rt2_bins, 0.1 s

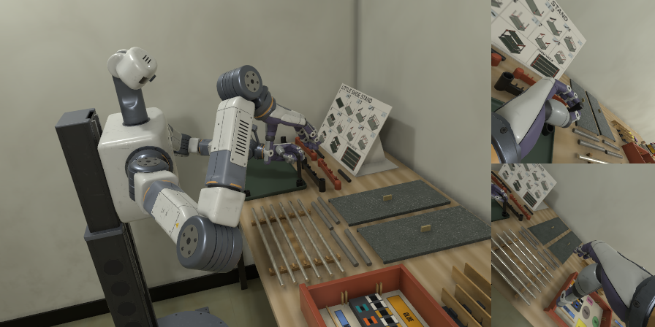R 411 -325 1184, 5 3 -100, 95 29 6, 96, tips 15 -12 123, 21 106 124, 4 106 125, -13 107 122, -28 104 102. L 581 164 926, 30 -95 -10, -95 -30 -1, 11, tips 15 -34 124, 24 -60 125, 6 -60 125, -10 -43 56, -22 -41 51. Base. Camera 174 -1169 1572, 14 90 -42, 97 -20 -11

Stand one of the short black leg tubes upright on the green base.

0 128 128 128 128 128 128 0 128 128 128 128 128 128 128 128 128 128 128 128 128 128 128 128 128 128 128 128 128 255 128 128 128 128 128 128 128 128 128 128 128 128 128 128 128 128 128 128
